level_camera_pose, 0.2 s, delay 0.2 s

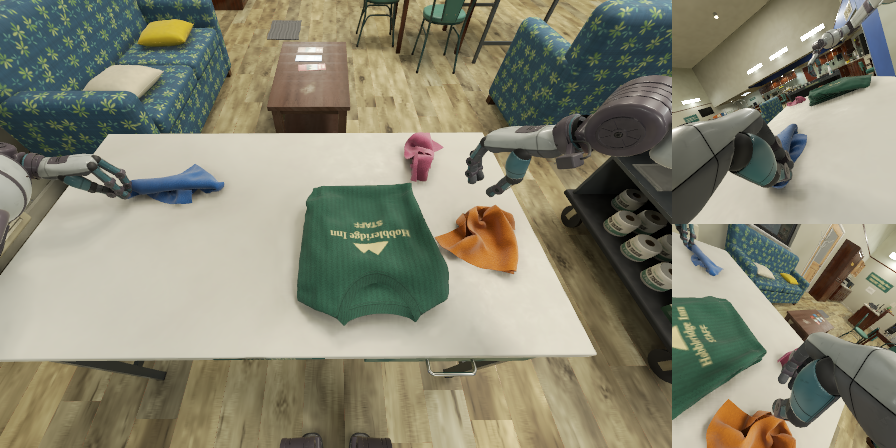R 336 440 422, 0 100 0, -50 0 87, 26, tips 22 35 153, 30 82 154, 6 81 154. L -616 578 516, 49 87 1, -81 46 -35, 0, tips 21 -50 154, 30 -61 154, 6 -62 156. Base. Head 0 55. Camera 1422, 0 82 57, 100 0 0
R584610356500600500450500587026t500500500i500500500m500500500 L346644379549587501419546465000t500500500i500500500m500500500 B500500500 E500500

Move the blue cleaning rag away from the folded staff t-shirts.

Rt500499500i500501500 L345644379548588500418545465000t502482494i499511497m501506497 E500499
